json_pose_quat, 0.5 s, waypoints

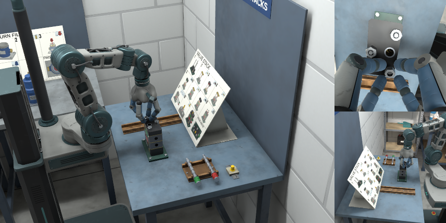R 333 -103 157, 0 0 -100, -75 66 0, 26, tips 0 -23 157, 23 0 157, 0 22 157, -23 0 157. Base. Camera 3 -1466 1080, 25 80 -54, 94 -33 -5
{"arm": {"position": [0.333, -0.103, 0.157], "rotation": [0.000, -0.414, 0.910, 0.000], "gripper": 0.026, "thumb": [0.000, -0.023, 0.157], "index": [0.023, 0.000, 0.157], "middle": [0.000, 0.022, 0.157], "ring": [-0.023, 0.000, 0.157]}, "base": [0.000, 0.000, 0.000]}

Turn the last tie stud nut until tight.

{"arm": {"position": [0.334, -0.102, 0.157], "rotation": [0.000, -0.700, 0.714, 0.000], "gripper": 0.012, "thumb": [0.000, -0.015, 0.157], "index": [0.013, 0.000, 0.157], "middle": [0.000, 0.015, 0.157], "ring": [-0.013, 0.000, 0.157]}, "base": [0.000, 0.000, 0.001]}
